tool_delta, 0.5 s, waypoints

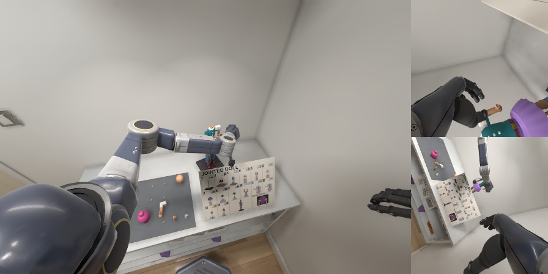R 455 355 89, 26 94 22, -62 0 78, 96, tips 15 -12 123, 21 106 124, 4 106 125, -13 107 122, -28 104 102. L 110 509 576, -36 51 78, -90 2 -43, 23, tips 15 -28 125, 23 -66 125, 6 -66 125, -10 -41 65, -21 -39 59. Base. Camera 849, 0 68 74, 100 0 0

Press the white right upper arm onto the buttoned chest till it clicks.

R495500488500500500500 L488499493500500500501t500500500i500500500m500500500l500500500 B500500500
